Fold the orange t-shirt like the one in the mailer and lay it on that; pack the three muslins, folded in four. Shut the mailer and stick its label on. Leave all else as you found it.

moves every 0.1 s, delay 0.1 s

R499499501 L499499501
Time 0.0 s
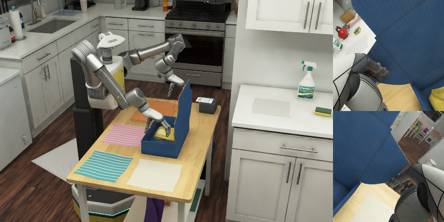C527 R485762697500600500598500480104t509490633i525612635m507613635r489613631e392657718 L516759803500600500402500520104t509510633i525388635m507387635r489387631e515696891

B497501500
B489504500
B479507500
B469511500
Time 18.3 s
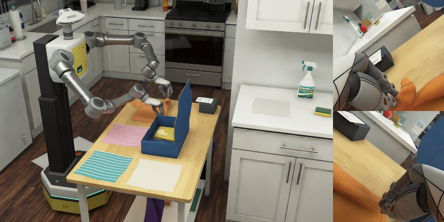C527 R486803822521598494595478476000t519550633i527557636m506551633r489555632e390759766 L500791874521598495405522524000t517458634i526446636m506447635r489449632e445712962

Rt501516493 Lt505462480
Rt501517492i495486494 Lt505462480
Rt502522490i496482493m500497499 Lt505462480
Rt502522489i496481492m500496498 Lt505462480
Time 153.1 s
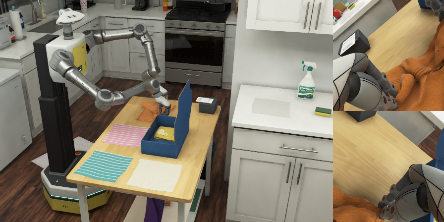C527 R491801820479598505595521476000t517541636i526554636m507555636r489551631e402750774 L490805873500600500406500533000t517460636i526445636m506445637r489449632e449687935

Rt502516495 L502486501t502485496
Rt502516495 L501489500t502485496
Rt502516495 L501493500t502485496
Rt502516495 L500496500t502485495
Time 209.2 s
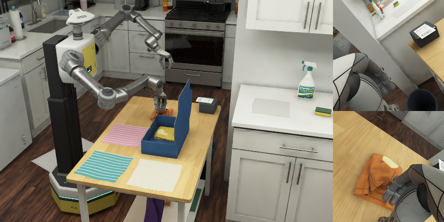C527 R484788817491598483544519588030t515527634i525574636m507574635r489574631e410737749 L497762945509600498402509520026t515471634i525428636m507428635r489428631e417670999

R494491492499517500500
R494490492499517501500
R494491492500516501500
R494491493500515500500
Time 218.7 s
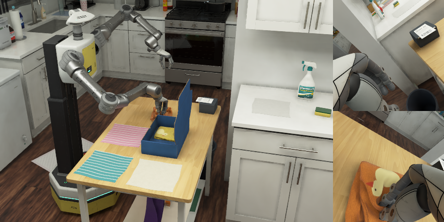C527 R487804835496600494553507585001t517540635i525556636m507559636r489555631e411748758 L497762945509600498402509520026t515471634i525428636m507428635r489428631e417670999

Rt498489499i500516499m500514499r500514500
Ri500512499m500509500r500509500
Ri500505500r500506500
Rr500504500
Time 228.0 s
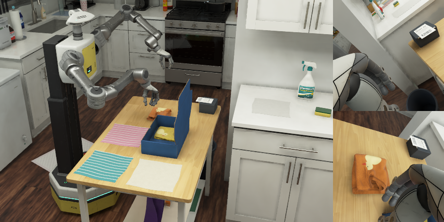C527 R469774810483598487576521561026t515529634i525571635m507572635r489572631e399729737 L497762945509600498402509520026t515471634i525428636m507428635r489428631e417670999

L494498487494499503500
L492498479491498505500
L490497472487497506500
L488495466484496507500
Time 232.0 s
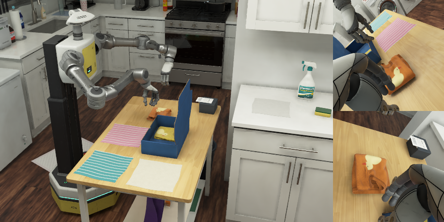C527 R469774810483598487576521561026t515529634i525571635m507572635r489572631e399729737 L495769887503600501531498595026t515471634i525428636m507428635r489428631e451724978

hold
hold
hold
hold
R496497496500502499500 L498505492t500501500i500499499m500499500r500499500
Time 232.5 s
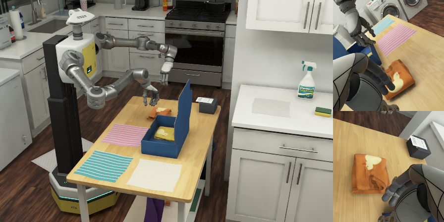C527 R469774810483598487577521561026t515529634i525571635m507572635r489572631e398729737 L494769886500600500530500595026t515471634i525428636m507428635r489428631e451724978

R493495492501505498500 L497513483498500500500t499504500i500496499m500495500r500495500
R490493486502507498500 L496521474497500501500t499507500i500492500m500492500r500492500
R487491481502509497500 L496525469497500501500r500494500
R484491477501511497500 L495528467496500501500
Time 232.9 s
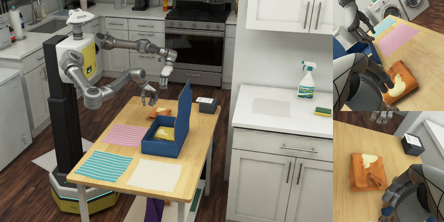C527 R466771805485598490583518553026t515529634i525571635m507572635r489572631e391728732 L493777877498600497530504595039t514476634i525421635m507421635r489420631e453731971

R482491475502511497500 L495528468496499501500t500502500
R481491475502511497500 L495527472495499500500
R481491474502511496500 L496525477495500500500
R480492472501512496500 L497523483496500501500
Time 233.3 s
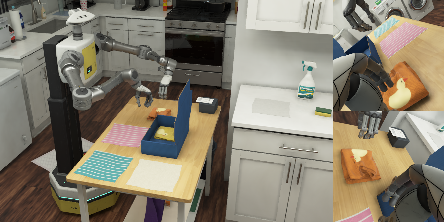C527 R457767792490599496592510537026t515529634i525571635m507572635r489572631e377725725 L491790863496599490530511595042t514478634i525420635m507420635r489420632e453740963

R479493471501512497500 L497521487496499501500
R478494470501513497500 L497519491
R478494469501513496500 L497517494
R479494469501513496500 L498514496
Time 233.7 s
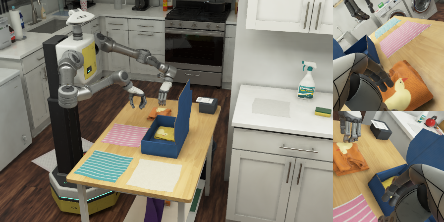C527 R450765781495600499597505522026t515529634i525571635m507572635r489572631e359718719 L491797859495599487529514595042t514478634i525420635m507420635r489420632e452746959

R480495471501512496500 L498512497
R483497476500510497500 L499508499
R487498482500507498500 L500505500
R493498491500504499500 L500503501
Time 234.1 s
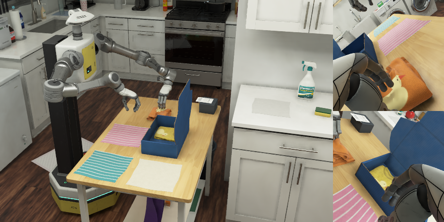C527 R443764770500600500600500507026t515529634i525571635m507572635r489572631e344708717 L490801858496599487529514595042t514478634i525420635m507420635r489420632e451748958

Le502498499
hold
hold
hold
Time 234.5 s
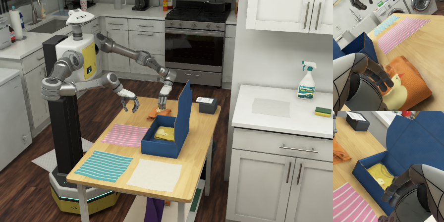C527 R443764769500600500600500506026t515529634i525571635m507572635r489572631e343708717 L490802858496599487529514595042t514478634i525420635m507420635r489420632e452747958

hold
L499499502
R499499502
hold
hold
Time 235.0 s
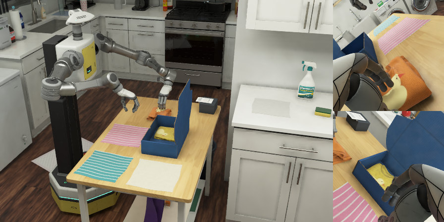C527 R443764769500600500600500506026t515529634i525571635m507572635r489572631e343708717 L490802858496599487529514595042t514478634i525420635m507420635r489420632e452747958

hold
L499501501
L499504501
L499508501
L499511501
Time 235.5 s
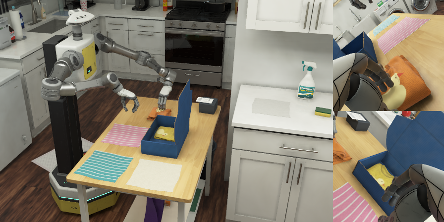C527 R443764769500600500600500506026t515529634i525571635m507572635r489572631e343708717 L490804858496599487529514595042t514478634i525420635m507420635r489420632e451748958

L499511502
L500511502
L500509501
L499506500
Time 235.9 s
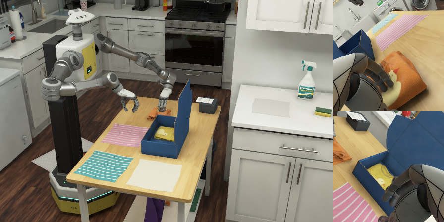C527 R443764769500600500600500506026t515529634i525571635m507572635r489572631e343708717 L491809858495599487529514595042t514478634i525420635m507420635r489420632e450751957

L499503501
Li500501500
Lm499500500
hold
Lt500498500i500502500m500501500r500502500
L499501500t501495500i500505500m500504500r500505500
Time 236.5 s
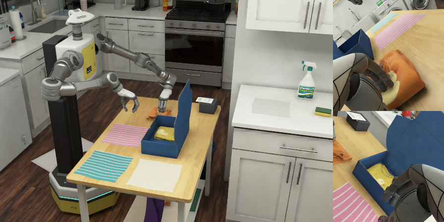C527 R443764769500600500600500506026t515529634i525571635m507572635r489572631e343708717 L490809858496599487529514595042t514478634i525420635m506420635r489420631e450751956

L499501499i500505500r500505500
L499500498t501496500i500505500m500504500r500505500
L498501499t501496500i500506500m500504500r500505500
L498501499i500506500m500504500r500505500
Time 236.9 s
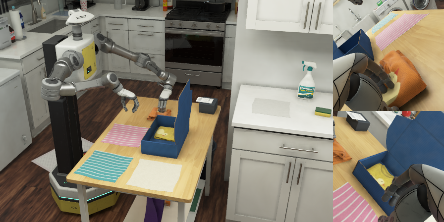C527 R443764769500600500600500506026t515529634i525571635m507572635r489572631e343708717 L490809857496599487529514595031t515472634i525426636m506425635r489427632e450751956

L499501499t501496500i500506499m500504500r500506500
L499501499t501496500i500507499m500504500r500506500
L498501499i500506500m500504501r500506500
L498501499t501497500m500504501r500506500
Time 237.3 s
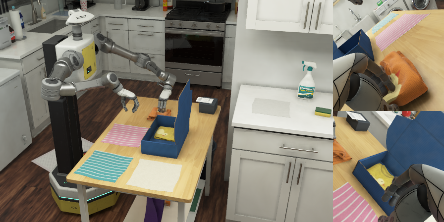C527 R443764769500600500600500506026t515529634i525571635m507572635r489572631e343708717 L490809856496599487529514595022t515468634i525431635m506430635r489433632e451751955

L498501499t501496500i500505500m500504500r500506500
L498501498i500506500m500505500r500506499
Lt501496500i500506500m500505500r500506499
L499502500t501496500i500507499m500505500r500506500
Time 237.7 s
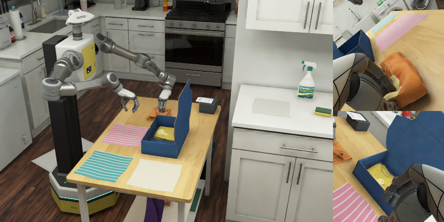C527 R443764769500600500600500506026t515529634i525571635m507572635r489572631e343708717 L489809855496599487529514595013t516465634i525437636m507435635r489440631e451751954

L499502501t501495500i500507499m500505500r500505500
Lt501495500i499507499m500505500r500506500
Lt501494500i499501500m500505500
Lt501493500m500505500
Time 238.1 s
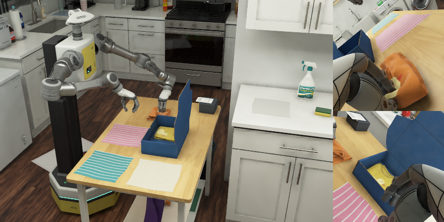C527 R443764769500600500600500506026t515529634i525571635m507572635r489572631e343708717 L489809854496599487529514595006t516463635i525442636m507441636r489446632e451752954

Lt501496499m500506499
Lt501494498i500503499m500502499
Lt502489497i499506498m499503498
Lt502484496i499508498m499504498
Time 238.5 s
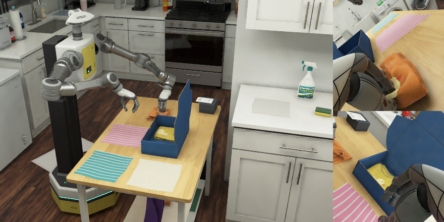C527 R443764769500600500600500506026t515529634i525571635m507572635r489572631e344708717 L489809854496599487529514595003t517461635i525442636m506442636r489448632e451751954

Lt502484495i499509497m500505498
Lt502485495
Lt502485495
Lt502485496
Lt502485496
Lt502485496
Lt502485495
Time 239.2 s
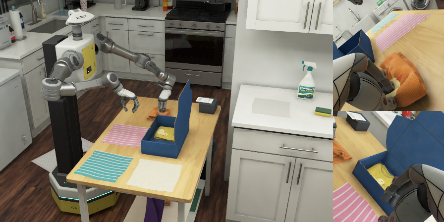C527 R443764769500600500600500506026t515529634i525571635m507572635r489572631e343708717 L489809854496599487529514595002t517460635i526443636m507441636r489448632e451751954

L499501501t502485495m499506498
L499499501t502485495
L498496500t502485495
L498493500t502485495
L499490499t502485495
L499488499t502485495
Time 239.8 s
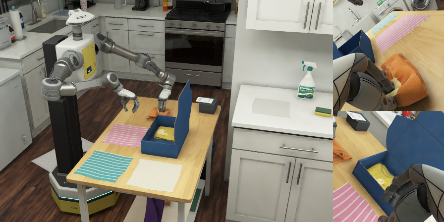C527 R443764769500600500600500506026t515529634i525571635m507572635r489572631e343708717 L489807854496599487529514595002t517460635i526443636m507441637r489448632e451750954

L498488499t502485495
L498488499t502485495
L499488499t502485495
L499489499t502485495
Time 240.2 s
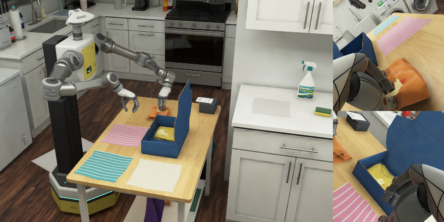C527 R443764769500600500600500506026t515529634i525571635m507572635r489572631e343708717 L489802853496599487529514595001t517460635i526443636m507441637r489448632e452749955

L499491499t502485495
L499493499t502485495
L499495500t502485495
L499497501t502485495
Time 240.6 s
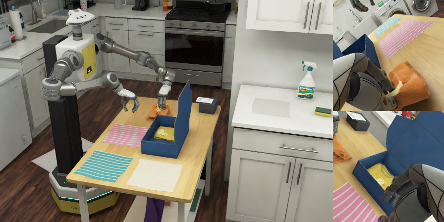C527 R443764769500600500600500506026t515529634i525571635m507572635r489572631e343708717 L489799852496599487529514595001t517460635i526443636m507441637r489448632e453747954

Lt502485495
Lt502485495
Lt502485495
L498497499t502485495
L498494497t502485495
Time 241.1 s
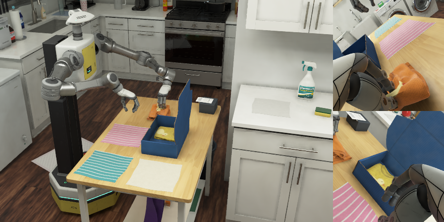C527 R443764769500600500600500506026t515529634i525571635m507572635r489572631e343708717 L489798852496599487529514595001t517460635i526443636m507441637r489448632e453747954

L497490494t502485495
L496486491501500499500t502485495
L496483489t502485495
L496480489501500500500t502485495e508488491
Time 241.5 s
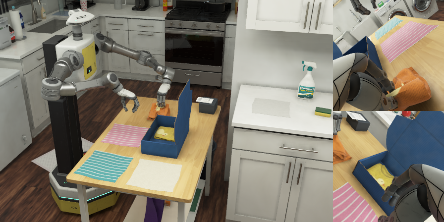C527 R443764769500600500600500506026t515529634i525571635m507572635r489572631e343708717 L488793848497599488529512595001t517460635i526443636m507441637r489448632e455745952

L496479490501500500500t502485495
L497478492501500499500t502485495
L497478494501498499500t502485495
L498477495501495500500t502485495
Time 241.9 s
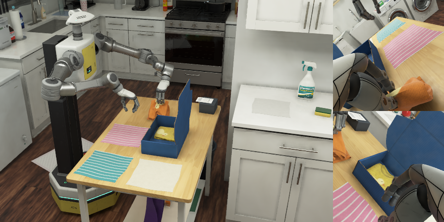C527 R443764769500600500600500506026t515529634i525571635m507572635r489572631e343708717 L487784844497599490528510595001t517460635i526443636m507441637r489448632e458740950

L498476496502493500500t502485495
L499474496502491500500t502485495
L500474496502490500500t502485495
L500475497501491500500t502485495
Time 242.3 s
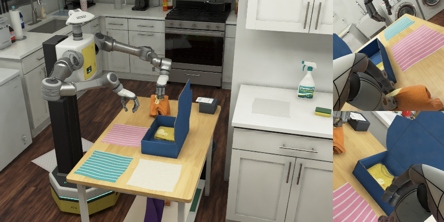C527 R443764769500600500600500506026t515529634i525571635m507572635r489572631e343708717 L487774842498600493516507598001t517460635i526443636m507441637r489448632e459735950

L500476498501491499500t502485495
L500480499502490499500t502485495
L501484500502489500500t502485495
L502487500501488500500t502485495
